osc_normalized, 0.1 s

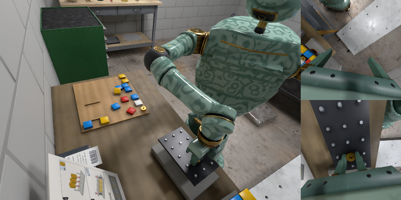R 550 -75 116, 0 0 -100, -87 50 0, 26. L 507 356 257, 0 0 -100, 0 100 0, 110. Base. Camera 882 -148 625, -70 -25 -67, -40 91 7

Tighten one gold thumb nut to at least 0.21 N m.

[0.002, -0.001, 0.000, 0.000, -0.005, -0.325, 1.00, 0.000, 0.000, 0.000, 0.000, 0.000, 0.000, -1.00, 0.000, 0.000, 0.000]
